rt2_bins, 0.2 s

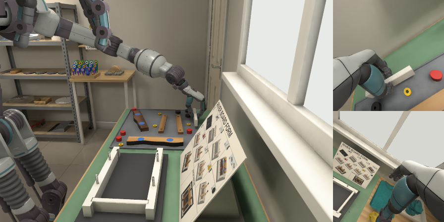R 498 -461 532, 0 0 -100, 100 0 0, 119, tips 21 -14 152, 30 130 154, 6 130 155. L 796 371 57, 0 1 -100, -100 1 0, 11, tips 21 -41 152, 33 -73 154, 9 -73 154. Base. Camera 699 -873 561, -5 93 -36, 100 5 -1

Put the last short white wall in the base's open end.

0 128 128 128 128 128 128 0 128 128 128 128 128 128 128 128 128 116 108 140 128 128 109 255 128 128 128 128 128 128 128 128 128 128 128 128
